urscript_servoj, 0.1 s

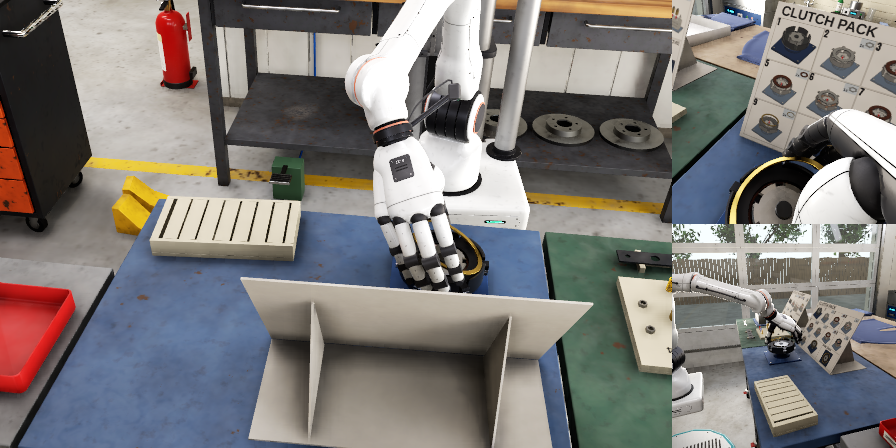R joints 25 2 105 26 62 -54, 607 -66 99, -1 41 -91, 100 0 -1, 133, tips 19 -7 177, 29 139 178, 6 155 176, -19 153 169, -41 138 150. Torso joints 349. Base. Camera 1537 -221 850, -79 -3 -61, -4 100 1
servoj([0.4318, 0.0387, 1.8243, 0.4579, 1.0905, -0.9384])
rq_move(6)
set_thumb([0.019, -0.007, 0.177])
set_index([0.029, 0.139, 0.178])
set_middle([0.006, 0.155, 0.176])
set_ring([-0.019, 0.153, 0.169])
set_little([-0.041, 0.138, 0.150])
set_torso([0.349])
set_base([0.000, 0.000, 0.0000])

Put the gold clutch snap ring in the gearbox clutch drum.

servoj([0.4320, 0.0383, 1.8263, 0.4584, 1.0901, -0.9390])
rq_move(35)
set_thumb([0.021, 0.005, 0.179])
set_index([0.029, 0.126, 0.179])
set_little([-0.041, 0.141, 0.149])
